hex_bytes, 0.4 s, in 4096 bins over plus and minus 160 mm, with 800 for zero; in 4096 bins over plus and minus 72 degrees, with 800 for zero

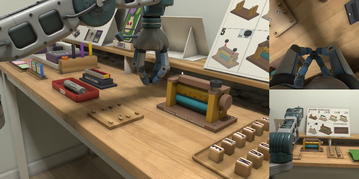R 51 213 750, 0 100 0, 60 0 80, 22, tips 0 -21 156, 21 0 157, 0 20 156, -20 0 157. Base. Camera 280, 0 32 95, 100 -1 0

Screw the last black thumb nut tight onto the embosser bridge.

7417F452880480433BF3E800800800800800800800800800800800800800800800
